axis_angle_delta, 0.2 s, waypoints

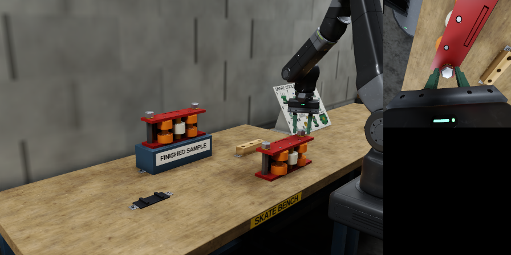R 441 -165 126, 0 0 -100, 87 50 0, 39. Base. Camera -263 1031 504, 72 -64 -26, -67 -74 -1

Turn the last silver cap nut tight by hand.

position: 0.1 -0.1 0.0; rotation: 0.02 -0.18 -0.98 0.2; gripper: 0.0
base: 0.0 0.0 0.0
